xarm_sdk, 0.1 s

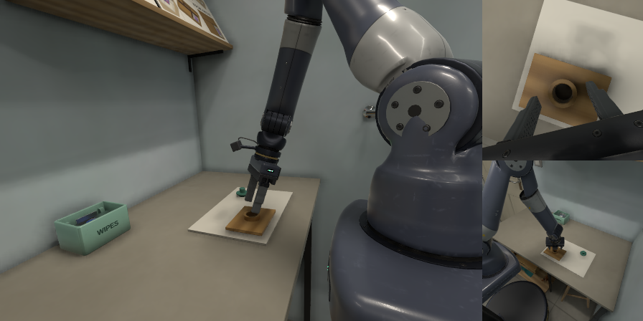R 400 -148 66, 26 21 -94, 63 -78 0, 67. Base. Camera 145 383 321, 46 -86 -23, -89 -46 -5
arm.set_servo_cartesian([400.1, -148.0, 65.5, 180.0, -19.1, 39.0])
arm.set_gripper_position(522)
base.move(0.0, 0.0, 0.0)

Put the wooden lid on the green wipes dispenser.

arm.set_servo_cartesian([395.3, -150.2, 64.2, 180.0, -18.9, 39.1])
base.move(-0.1, 0.0, 0.0)
